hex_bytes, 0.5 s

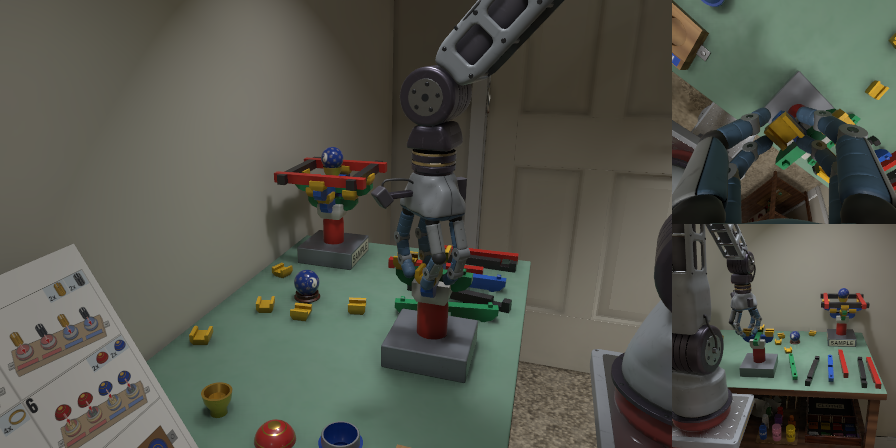R 130 320 730, 0 100 0, -40 0 91, 28, tips 18 -22 147, 18 22 147, -18 22 147, -18 -22 147. Base. Camera 1263, -1 32 95, 100 2 0

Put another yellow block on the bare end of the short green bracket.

7F8A656017FB803926C158037E280A8008248018008217FF8007DB7FE800800800
